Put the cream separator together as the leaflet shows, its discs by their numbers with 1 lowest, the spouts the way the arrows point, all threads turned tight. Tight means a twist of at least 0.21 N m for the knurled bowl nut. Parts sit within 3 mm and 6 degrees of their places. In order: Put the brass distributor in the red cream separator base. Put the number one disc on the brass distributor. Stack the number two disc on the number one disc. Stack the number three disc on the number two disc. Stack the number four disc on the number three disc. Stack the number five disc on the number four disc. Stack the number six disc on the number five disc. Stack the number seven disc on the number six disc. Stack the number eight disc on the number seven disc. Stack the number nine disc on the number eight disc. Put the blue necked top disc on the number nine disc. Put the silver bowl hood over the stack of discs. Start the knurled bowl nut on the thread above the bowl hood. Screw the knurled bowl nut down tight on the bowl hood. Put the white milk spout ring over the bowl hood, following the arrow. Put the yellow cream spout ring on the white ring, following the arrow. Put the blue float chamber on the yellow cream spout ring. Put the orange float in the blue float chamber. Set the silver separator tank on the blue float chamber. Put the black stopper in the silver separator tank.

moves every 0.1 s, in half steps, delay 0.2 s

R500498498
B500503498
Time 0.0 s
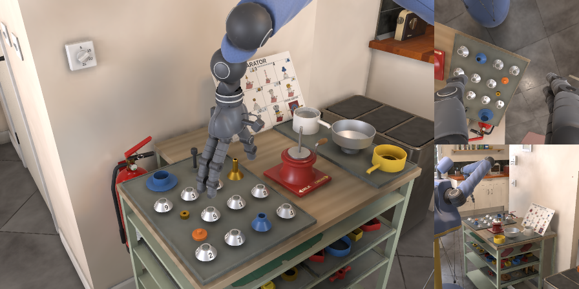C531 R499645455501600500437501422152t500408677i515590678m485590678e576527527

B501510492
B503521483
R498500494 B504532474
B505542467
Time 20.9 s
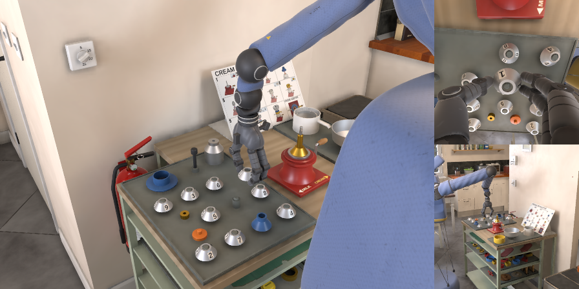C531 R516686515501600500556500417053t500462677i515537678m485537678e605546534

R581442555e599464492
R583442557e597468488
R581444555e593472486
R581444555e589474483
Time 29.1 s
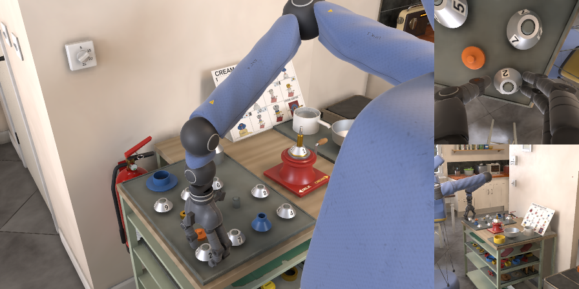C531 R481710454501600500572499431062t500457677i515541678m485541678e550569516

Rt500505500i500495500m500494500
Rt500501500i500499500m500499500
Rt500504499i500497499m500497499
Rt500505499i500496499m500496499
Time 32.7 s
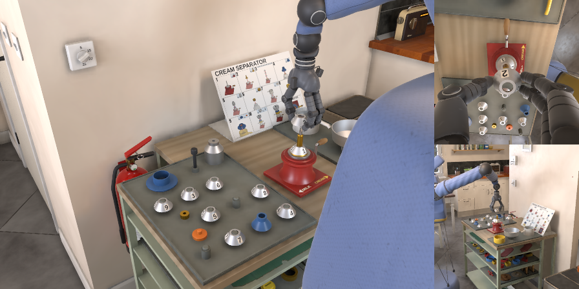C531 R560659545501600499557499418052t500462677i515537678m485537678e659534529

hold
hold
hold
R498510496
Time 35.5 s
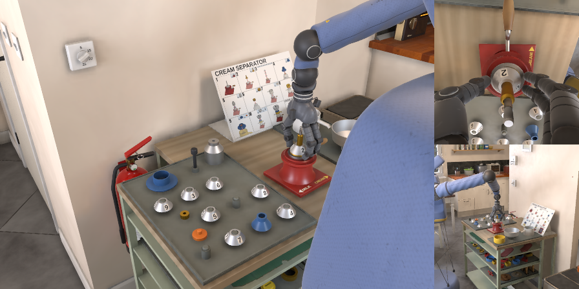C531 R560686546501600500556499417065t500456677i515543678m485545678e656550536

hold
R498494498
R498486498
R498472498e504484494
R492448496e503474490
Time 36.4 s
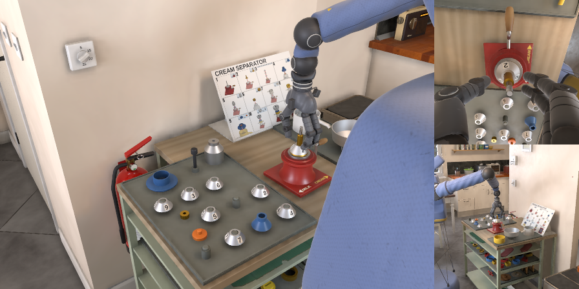C531 R555675545501600500556500417066t500455677i515543678m485543679e653543534

R396524470e401520516
R400528468e403524512
R402528468e403524508
R400528470500500502500e403530506
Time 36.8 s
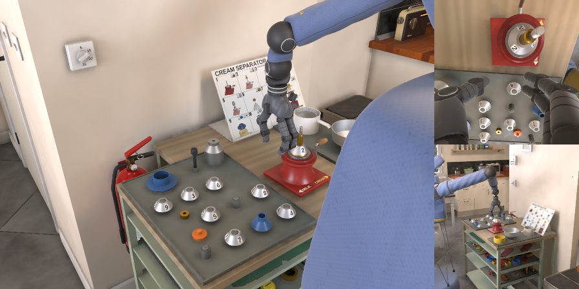C531 R534679539502600500556499417067t500455677i515544678m485543678e631545537

R398528470e406534504
R400528470e404532498
R400528468e402532494
R400528468e402534490
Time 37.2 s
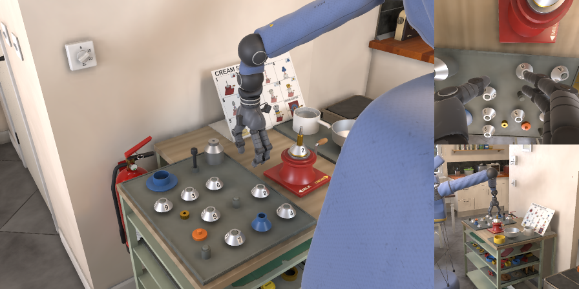C531 R513685533502600500556499417067t500455677i515544678m485543678e609551536

R400528468e403536486
R400528470e405536482
R400528470e405538478
R404526470e409534475
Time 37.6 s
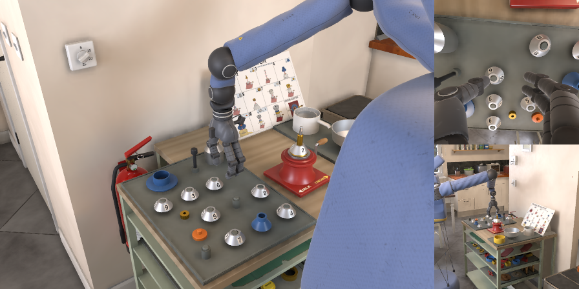C531 R494691527502600500556499417067t500455677i515544678m485543678e593555534

R411524473
R427520478
R443516483
R463508488
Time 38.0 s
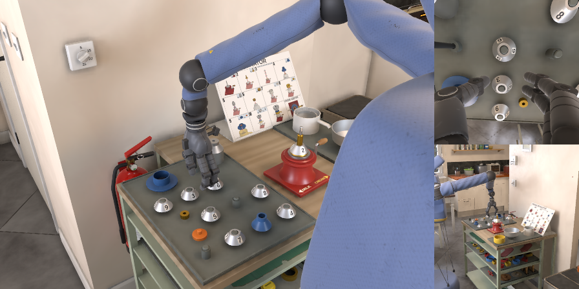C531 R473698521502600500556499417067t500455677i515544678m485543678e570563527

R479504491
R490500495
hold
hold
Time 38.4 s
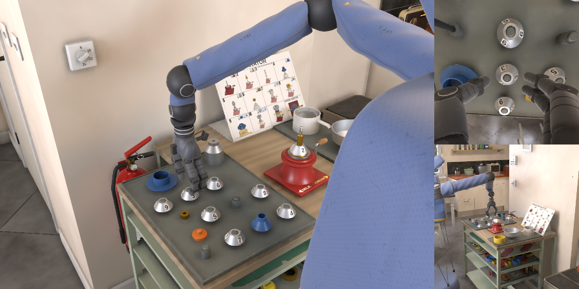C531 R467699519501600500556499417067t500455677i515544678m485543678e565565525

hold
R500510500t500502500i500499500m500498500
R500522502t500505499i500496500m500496499
R500538502t500501500i500499500m500499500
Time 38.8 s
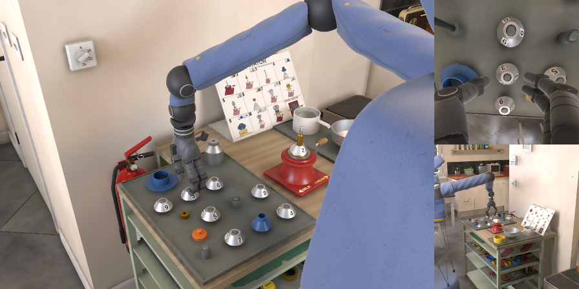C531 R467700520501600500556500417066t500455677i515544678m485543679e565566525

R500544500t500504499i500496499m500496499
R500538498t500500501i500499500m500501500
R498522498m500501500
R500508496t500499500m500501500
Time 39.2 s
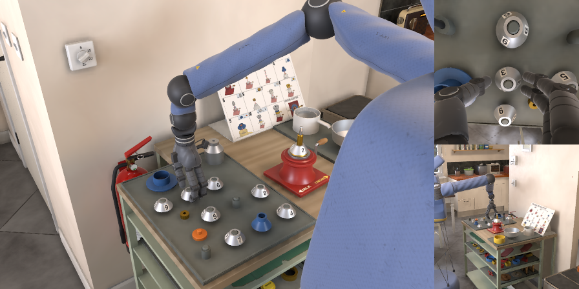C531 R467709520501600500556499417059t500459676i515541678m485540678e564572526

R500502496
hold
Rt500504500i500496500m500496500
Rt500505500i500495500m500495500
Rt500505500i500495500
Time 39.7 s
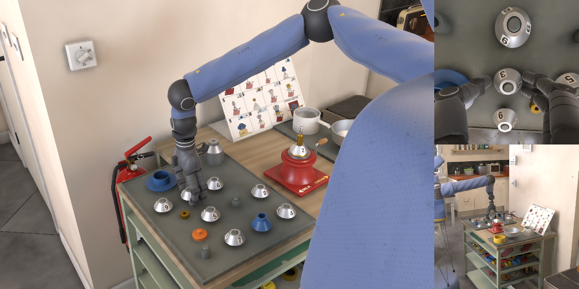C531 R467710520501600500556500417061t500458676i515541678m485541678e564573526

Rt500500501i500495500m500500501
Rt500502500i500498500m500498500
Rt500505499i500497499m500496499
hold
Rt500506499i500496499m500496499
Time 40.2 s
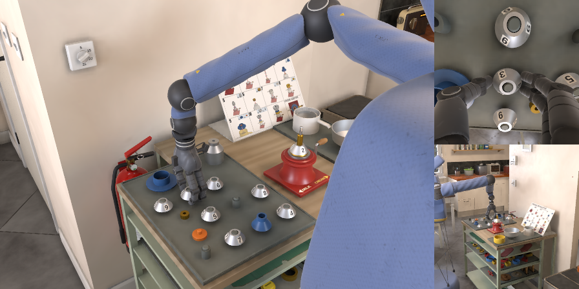C531 R467710520501600500556500417054t500461677i515537678m485538678e564573526

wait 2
R500488498
R500476498
R508456500e506472498
R520440503e522460503
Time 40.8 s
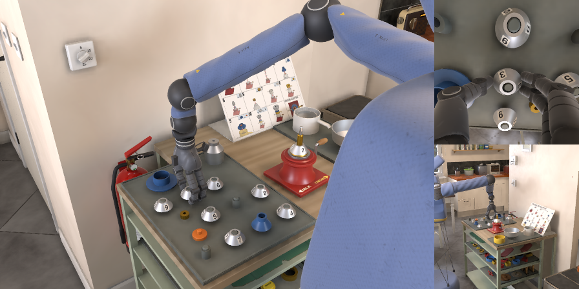C531 R467708520501600500556500417053t500462677i515537678m485538678e564572526

R545428511e551452515
R573428516e573448522
R591434523
R597444526
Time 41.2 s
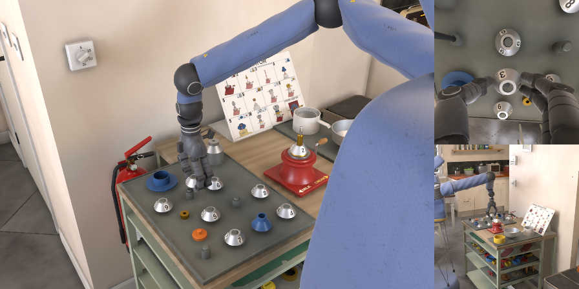C531 R476695522501600501556500417053t500462677i515537678m485538678e575561529

R601452526
R601450526
R603452526e597460512
R601450526
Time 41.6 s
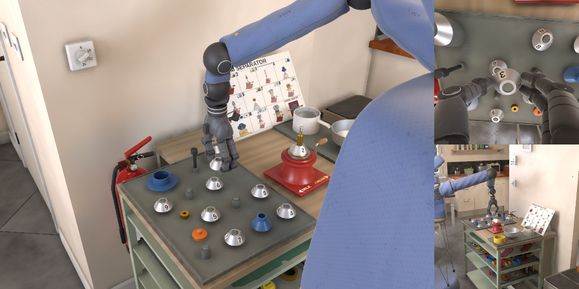C531 R497684528500600500556500417053t500462677i515537678m485538678e596552534

R601452526
R603452526
R603452526
R601452526e601470492
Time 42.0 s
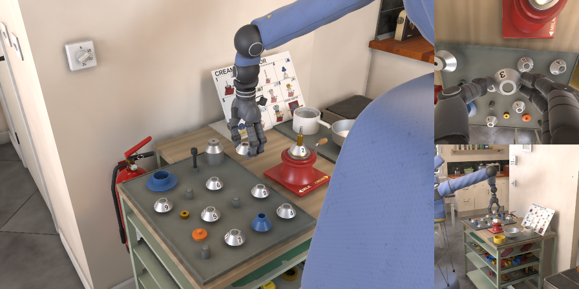C531 R516675534500600500556500417053t500462677i515537678m485538678e613546535

R601452526e597470488
R599452526e597472484
R597454524
R593458524
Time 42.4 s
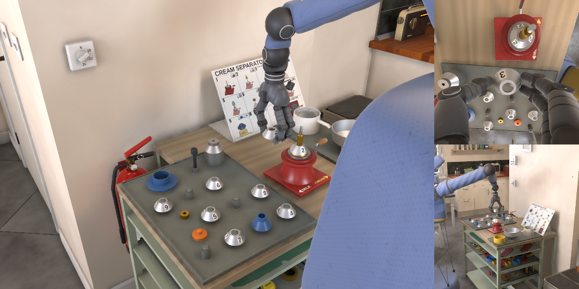C531 R541664541500600500556500417053t500462677i515537678m485538678e642537533

R579470519
R563486516
R537502510
R516512503
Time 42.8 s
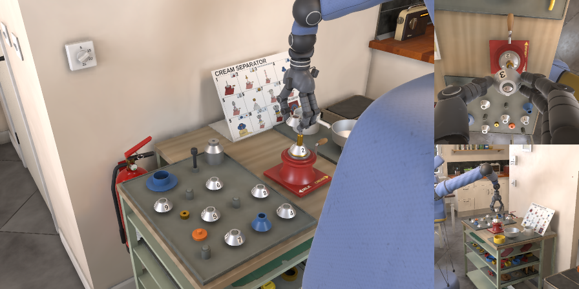C531 R558658545500600500556500417053t500462677i515537678m485538678e659536530

R504510498
hold
hold
hold
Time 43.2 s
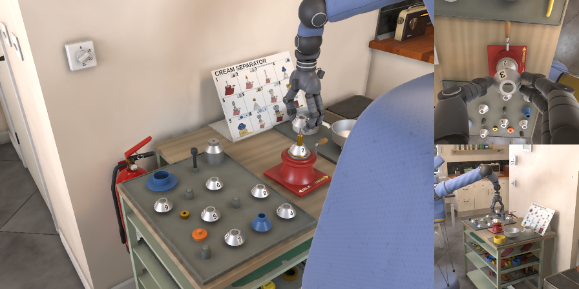C531 R560661546501600500556499417053t500462677i515537678m485538678e661537530

R500508498e496504502
R498522500
R498542500
R498556498
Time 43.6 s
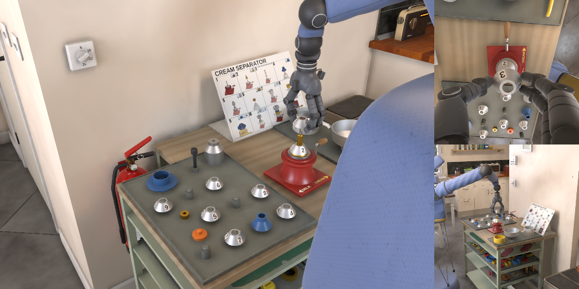C531 R560663546501600500556499417053t500462677i515537678m485538678e660537530

R500558498
R500550498e493530514
R498540496
R498532496
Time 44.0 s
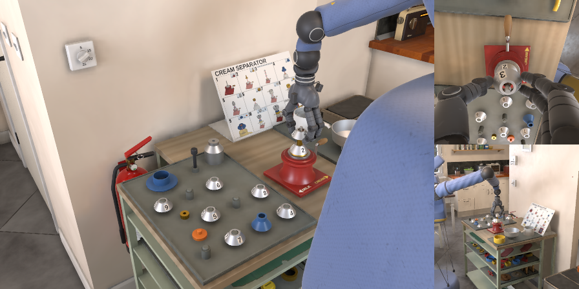C531 R561675547501600499556499417053t500462677i515537678m485538678e658544533

R498530496
R498528498
R498522498
R500516498t500504499i500497500m500497500
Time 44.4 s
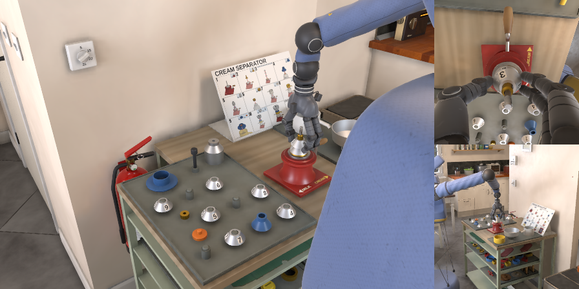C531 R560682546501600500556499417053t500462677i515537678m485538678e657548535

Rt500501500i500499500m500499500
Rt500499500i500501500m500501500
Rt500498500i500502500m500502500
R498498498t500497500i500504500m500503500
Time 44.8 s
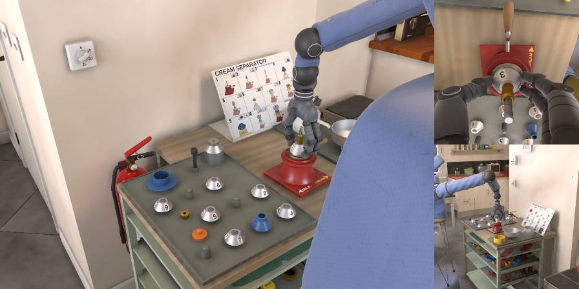C531 R560685547501600500556499417055t500461677i515538678m485538678e657550536

Rt500497500m500504500
Rt500497500m500502500
hold
hold
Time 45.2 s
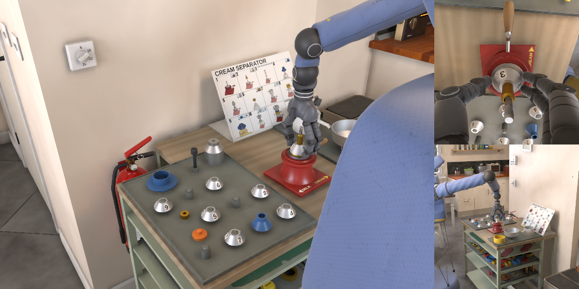C531 R560685547501600500556499417062t500457677i515542678m485542678e657550536

hold
R500486496
R498472496
R496450492e507474490
R493440484t500498500i500502500m500503500e505464486
R485462457
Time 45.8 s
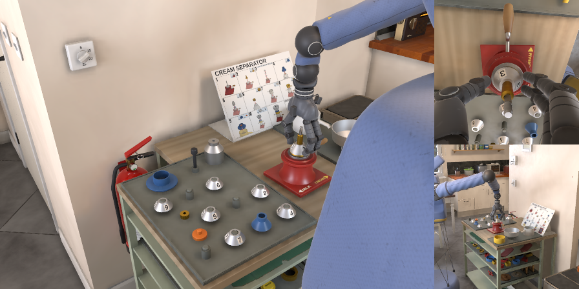C531 R560681546501600500556499417062t500457677i515542678m485542678e658547535

R474496426i500502500m500502500
R467526414t500499500
R465542412
R467548412e451528517
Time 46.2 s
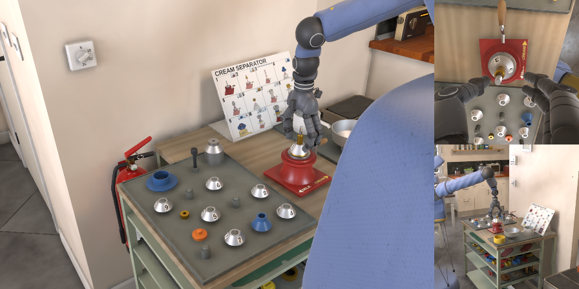C531 R557676536501600500556500417066t500455677i515543678m485544678e653545535

R467548410e447526517
R467548410e441530517
R469546412
R471544418
